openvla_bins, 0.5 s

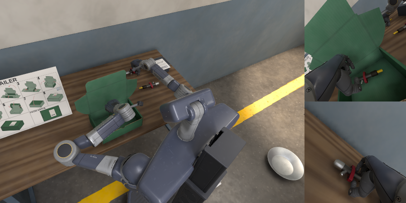R -136 -235 1624, -23 47 85, -53 -79 30, 20, tips 16 20 106, 17 66 107, 6 44 74, -10 40 66, -22 39 59. L -210 59 1205, -20 50 84, 52 78 -34, 16, tips 17 -25 106, 17 -69 107, 6 -44 74, -10 -40 66, -21 -39 59. Base. Camera 1085, 9 -65 -75

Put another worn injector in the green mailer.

128 128 128 128 128 128 47 128 128 128 128 122 128 128 128 128 128 128 128 128 128 128 128 128 128 128 128 128 44 128 128 128 128 128 128 128 128 128 128 128 128 128 128 128 128 128 128
